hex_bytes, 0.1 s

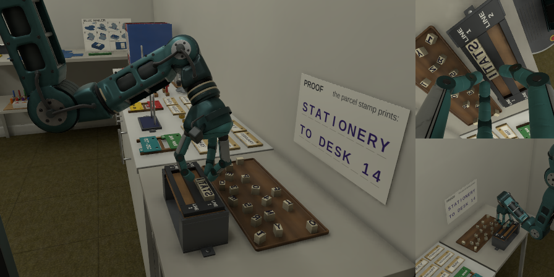R -1 327 587, -3 100 0, -72 -2 69, 22, tips 0 -13 152, 30 17 153, -9 5 153. Base. Camera 1173, 0 39 92, 100 0 0

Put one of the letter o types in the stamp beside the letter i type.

7557D47A77E5829881DC480080C806800800800800800800800800800
